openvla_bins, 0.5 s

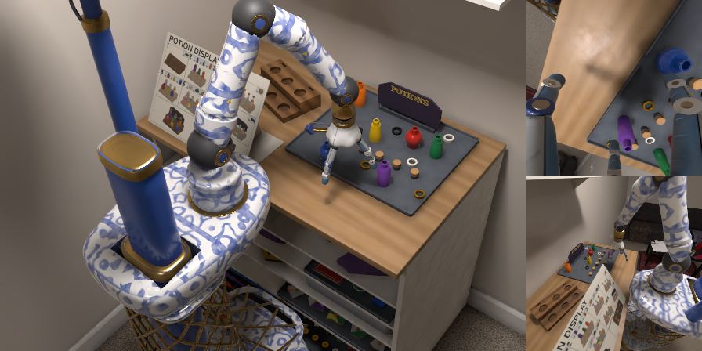R 220 -36 1851, 7 69 72, 64 -58 50, 142, tips 0 -82 146, 71 41 147, -71 41 147. Base. Camera 1409, -7 -70 -71

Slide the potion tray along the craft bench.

131 144 140 128 128 128 255 128 128 128 128 128 128 128 128 128 128 128 128
